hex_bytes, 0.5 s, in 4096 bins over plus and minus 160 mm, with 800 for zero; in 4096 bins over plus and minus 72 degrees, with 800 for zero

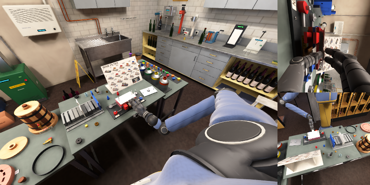R -66 669 608, -63 11 77, -7 -99 9, 4, tips 0 -13 176, 15 13 178, -15 13 178. Base. Camera 777, 0 67 74, 100 0 0

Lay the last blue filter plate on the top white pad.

80B89C641800800800F9D8007F0803800800800800800800800800800
